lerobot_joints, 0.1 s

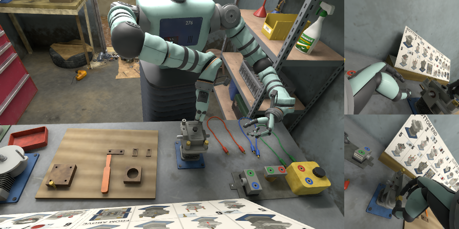R joints 104 30 -95 108 103 -113 171, 452 -23 159, 0 0 -100, 85 -53 0, 8, tips 15 25 90, 16 53 92, 6 37 57. L joints 34 43 -24 85 131 -50 24, 542 136 156, -20 -95 -26, -98 21 0, 12, tips 13 -22 104, 13 -56 105, 5 -37 62. Torso joints 260. Base. Camera 871 -292 678, -65 24 -72, 29 96 6
{"right_j1.pos": 104.3, "right_j2.pos": 30.0, "right_j3.pos": -95.3, "right_j4.pos": 107.9, "right_j5.pos": 103.4, "right_j6.pos": -112.7, "right_j7.pos": 170.8, "right_grip.pos": 9, "right_thumb_x.pos": 15.0, "right_thumb_y.pos": 24.8, "right_thumb_z.pos": 89.7, "right_index_x.pos": 15.8, "right_index_y.pos": 53.3, "right_index_z.pos": 91.9, "right_middle_x.pos": 5.7, "right_middle_y.pos": 36.5, "right_middle_z.pos": 57.4, "left_j1.pos": 33.5, "left_j2.pos": 43.2, "left_j3.pos": -24.5, "left_j4.pos": 84.9, "left_j5.pos": 130.6, "left_j6.pos": -50.3, "left_j7.pos": 23.5, "left_grip.pos": 14, "left_thumb_x.pos": 12.7, "left_thumb_y.pos": -22.3, "left_thumb_z.pos": 104.2, "left_index_x.pos": 12.9, "left_index_y.pos": -56.4, "left_index_z.pos": 105.3, "left_middle_x.pos": 5.5, "left_middle_y.pos": -36.6, "left_middle_z.pos": 62.4, "t1.pos": 259.5, "forward.pos": 0.0, "left.pos": 0.0, "turn_left.pos": 0.0}

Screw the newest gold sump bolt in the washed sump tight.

{"right_j1.pos": 100.9, "right_j2.pos": 33.3, "right_j3.pos": -92.7, "right_j4.pos": 111.7, "right_j5.pos": 95.2, "right_j6.pos": -109.8, "right_j7.pos": 160.2, "right_grip.pos": 9, "right_thumb_x.pos": 14.3, "right_thumb_y.pos": 25.5, "right_thumb_z.pos": 90.0, "right_index_x.pos": 15.4, "right_index_y.pos": 53.6, "right_index_z.pos": 91.9, "right_middle_x.pos": 5.7, "right_middle_y.pos": 36.5, "right_middle_z.pos": 61.1, "left_j1.pos": 33.6, "left_j2.pos": 43.2, "left_j3.pos": -24.6, "left_j4.pos": 84.9, "left_j5.pos": 130.4, "left_j6.pos": -50.2, "left_j7.pos": 23.6, "left_grip.pos": 15, "left_thumb_x.pos": 12.9, "left_thumb_y.pos": -22.4, "left_thumb_z.pos": 104.4, "left_index_x.pos": 12.5, "left_index_y.pos": -56.0, "left_index_z.pos": 105.1, "left_middle_x.pos": 5.4, "left_middle_y.pos": -36.6, "left_middle_z.pos": 62.6, "t1.pos": 259.5, "forward.pos": 0.1, "left.pos": 0.0, "turn_left.pos": 0.0}
